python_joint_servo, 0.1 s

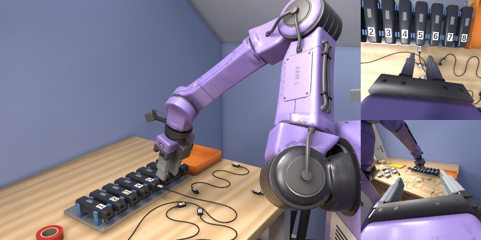R joints 143 64 50 143 54 -14 56, 351 7 1086, 18 98 -7, 98 -17 11, 94. L joints 149 -17 -42 122 64 -39 163, 437 467 896, 26 25 -93, 69 -73 0, 32. Torso joints 628. Camera -477 427 1321, 96 0 -29, -2 -100 -5
right.servo_j([2.501, 1.124, 0.878, 2.504, 0.945, -0.238, 0.976])
right.gripper.move(0.094)
left.servo_j([2.608, -0.302, -0.735, 2.121, 1.113, -0.676, 2.842])
left.gripper.move(0.032)
torso.move(0.628)

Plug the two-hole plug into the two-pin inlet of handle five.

right.servo_j([2.498, 1.123, 0.881, 2.503, 0.946, -0.236, 0.974])
left.servo_j([2.732, -0.325, -0.728, 2.162, 1.037, -0.738, 2.814])
